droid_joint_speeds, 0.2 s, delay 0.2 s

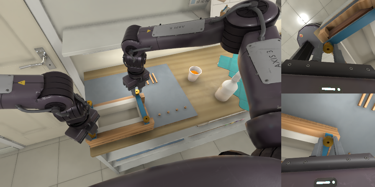R joints 99 25 -113 88 -71 9 -48, 515 -113 122, 0 0 -100, 36 -93 0, 27. L joints 111 31 -124 124 -61 3 48, 361 113 122, 0 0 -100, 76 -65 0, 26. Torso joints 815. Base. Head -16 54. Camera 126 -20 657, 56 -16 -81, -28 -96 0

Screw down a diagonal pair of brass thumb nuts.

[-0.09, 0.01, 0.07, -0.04, -0.04, -0.07, 1.90, 1.00, 0.10, -0.11, -0.18, -0.01, 0.19, 0.02, -1.90, 1.00, 0.017, 0.000, 0.000, 0.00, 0.00, 0.00]
